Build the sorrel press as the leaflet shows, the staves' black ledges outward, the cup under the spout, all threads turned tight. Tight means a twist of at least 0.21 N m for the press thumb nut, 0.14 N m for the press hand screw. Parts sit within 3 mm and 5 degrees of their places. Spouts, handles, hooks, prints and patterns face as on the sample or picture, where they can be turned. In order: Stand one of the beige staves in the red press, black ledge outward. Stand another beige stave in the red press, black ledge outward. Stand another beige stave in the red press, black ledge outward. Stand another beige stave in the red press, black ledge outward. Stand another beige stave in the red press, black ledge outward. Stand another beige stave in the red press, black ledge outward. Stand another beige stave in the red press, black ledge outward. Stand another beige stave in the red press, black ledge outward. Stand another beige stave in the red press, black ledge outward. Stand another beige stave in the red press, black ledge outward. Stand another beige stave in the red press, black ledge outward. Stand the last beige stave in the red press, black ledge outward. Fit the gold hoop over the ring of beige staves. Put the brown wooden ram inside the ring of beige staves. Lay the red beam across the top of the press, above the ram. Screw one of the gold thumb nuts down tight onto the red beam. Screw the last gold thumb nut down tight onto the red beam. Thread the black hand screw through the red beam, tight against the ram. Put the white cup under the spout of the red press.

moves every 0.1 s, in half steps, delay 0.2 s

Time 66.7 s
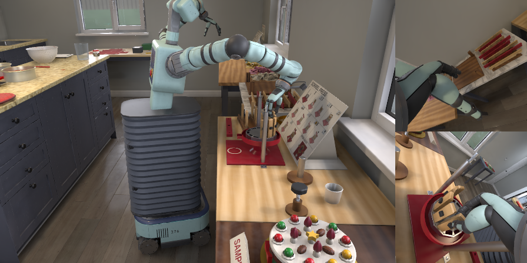C522 R578613568498600500415498447005t513531604i517549605m503548605e536539560 L522548781500600500402500480081t513510603i518411604m503410605e443549796

R498506499
R498504499
hold
hold
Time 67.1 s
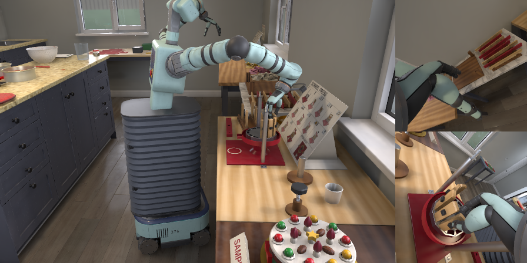C522 R578615568498600500415498447005t513531604i517549605m503548605e536540560 L522548781500600500402500480081t513510603i518411604m503410605e443549796

Rt500509497i500494498m500496499
R498496499t500503499i500498499m500499499
R498494499t500499500i500501500m500501500
R497490500t500499500i500501500
R497480500t500498500i500502500m500502500
R497466500t500498500i500502500m500503500
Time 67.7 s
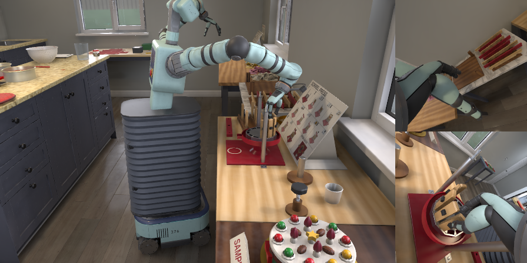C522 R578614568498600500415498447007t513529604i517550605m503549605e536540560 L522548781500600500402500480081t513510603i518411604m503410605e443549796

R498448499t500494500i500506500m500506500
R497438500t500491500i500509500m500510500
R501448511t500492500
R507466528500502500500
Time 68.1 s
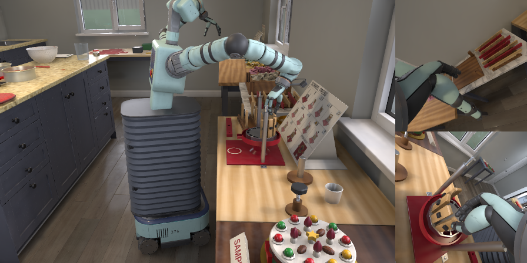C522 R578608568498600500415498447013t513527604i517553605m503552605e534537560 L522548781500600500402500480081t513510603i518411604m503410605e443549796

R516482557500506500500t500497500
R522492584500512500500i501501500
R524502603500518500500
R520508616501522498500
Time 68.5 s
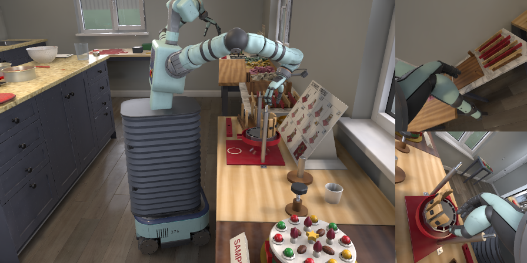C522 R580600574498600500414499449028t513519604i517560605m503560605e536533564 L522548781500600500402500480081t513510603i518411604m503410605e443549796

R512514620501526498500
R502518619501526498500
R492522618500526497500
R484524619500526497500
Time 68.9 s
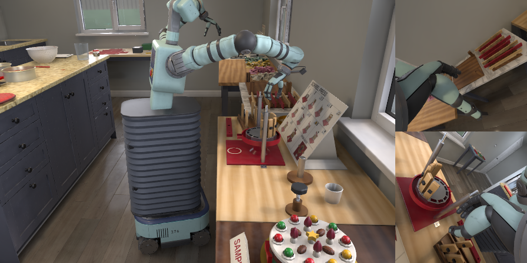C522 R585602599499600500407499463030t513518604i518561605m503560605e546537576 L522548782500600500402500480081t513510603i518411604m503410605e443549796

R475528616501526498500
R469532611501526498500
R465536600501522498500
R465538586503518500500
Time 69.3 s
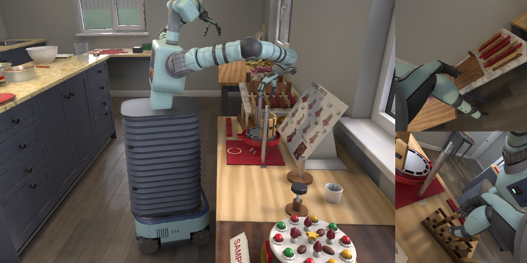C522 R582607625500600499402500482030t513518604i518561605m503560605e553545586 L522548782500600500402500480081t513510603i518411604m503410605e443549796

R472542563503512500500
R483544538
R490536515
R495526503
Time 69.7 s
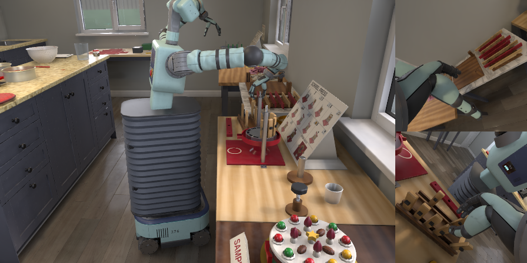C522 R575616645500600499400500495030t513518604i518561605m503560605e556555593 L522548782500600500402500480081t513510603i518411604m503410605e443549796

R497514497
hold
hold
hold
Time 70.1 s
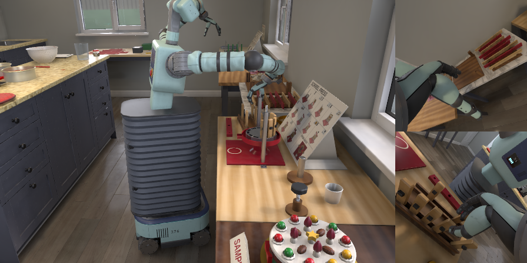C522 R574623647500600500400500495030t513518604i518561605m503560605e557559595 L522548782500600500402500480081t513510603i518411604m503410605e443549796

R498498499
R498500499t500503500i500498500m500498500
R498508499t500505500i500496500m500495500
R498518499t500505500
R498526496t500504500i500496500m500495500
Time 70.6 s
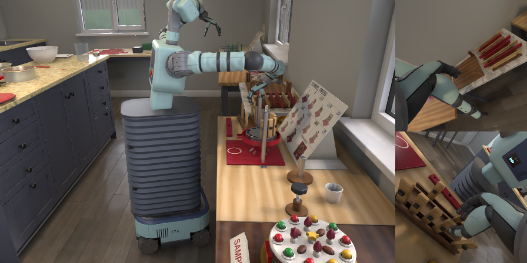C522 R574623647500600500400500495028t513519604i518560605m503560605e557559595 L522548782500600500402500480081t513510603i518411604m503410605e443549796

R498528496t500504500i500496500m500495500
R498524499t500504500i500496500m500495500
R498516499t500504500i500496500m500495500
R498506499t500504500i500496500m500495500
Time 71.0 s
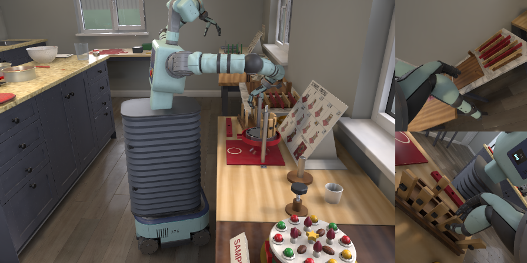C522 R574629647500600500400500495017t513525604i518555605m503553605e557562596 L522548782500600500402500480081t513510603i518411604m503410605e443549796

R497500497t500504500i500496500m500495500
Rt500504500i500496500m500495500
Rt500499500i500496500m500499500
Ri500496500m500500499
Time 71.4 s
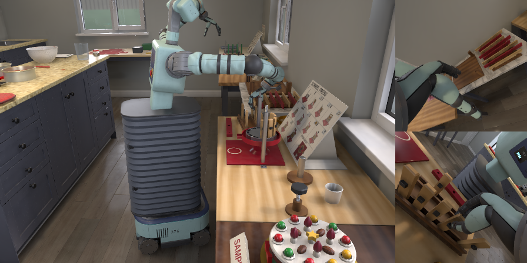C522 R574631647500600500400500495008t513528605i518550605m503548606e557564596 L522548782500600500402500480081t513510603i518411604m503410605e443549796

R500496497t500505499i499499500m500498499
R500480497t501512497i499497499m500496499
R498458499t501517495i499495497m501494498
R498432499i500492497
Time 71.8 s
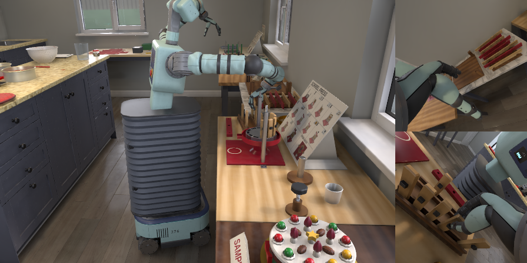C522 R574631647500600500400500495007t513528605i518548606m503547605e557564596 L522548782500600500402500480081t513510603i518411604m503410605e443549796

R497414497i500491497m501493497
R497412497
R497422497
R502440491500498500500i499492497
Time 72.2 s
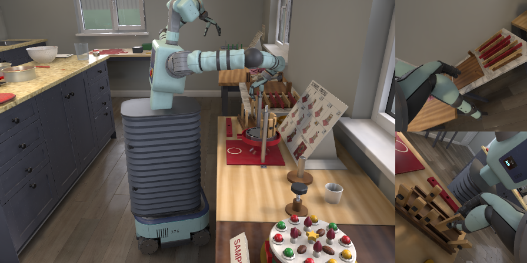C522 R574616647500600500400500495005t513530605i518548605m504547606e556556594 L522548782500600500402500480081t513510603i518411604m503410605e443549796

R512458481
R528472458500492500500
R545480433500482500500
R552486410500470500500
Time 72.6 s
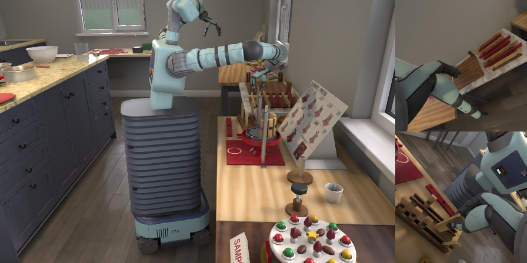C522 R576604644501600500400501494005t513530605i518548605m504547606e555548593 L522548782500600500402500480081t513510603i518411604m503410605e443549796

R551490396498458499500
R542494385498452499500
R529496379498452499500
R508500376497452500500
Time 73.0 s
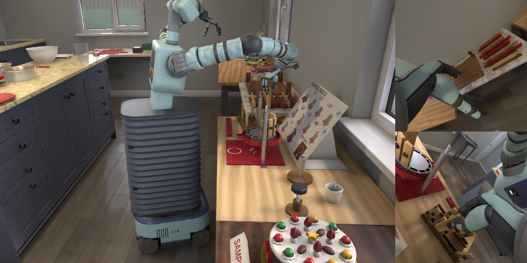C522 R588602625500600501405501469005t513530605i518548605m504547606e553542592 L522548782500600500402500480081t513510603i518411604m503410605e443549796

R486502376497452500500
R465504379498452499500
R450508387500452500500
R443508402499458502500
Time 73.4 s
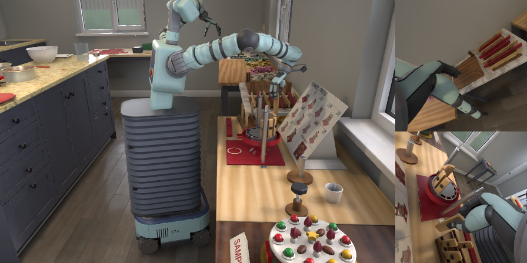C522 R588602598500600500422500438005t513530605i518548605m504547606e548535582 L522548782500600500402500480081t513510603i518411604m503410605e443549796

R441508416497468500500
R449510437497480500500
R460512454499490502500
R476512473500496500500
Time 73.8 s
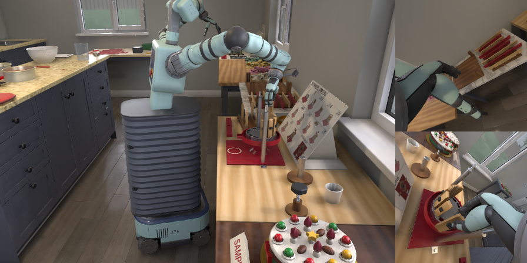C522 R577604578501600500442500419005t513530605i518548605m504547606e535532563 L522548781500600500402500480081t513510603i518411604m503410605e443549796

R488514487500498500500
R495508496
hold
hold
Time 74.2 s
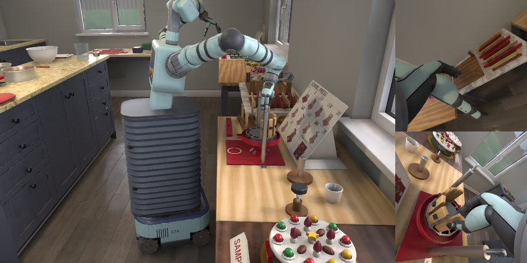C522 R572608573500600500444500417005t513530605i518548605m504547606e529533557 L522548781500600500402500480081t513510603i518411604m503410605e443549796

hold
Rm500492496
hold
R497498497
hold
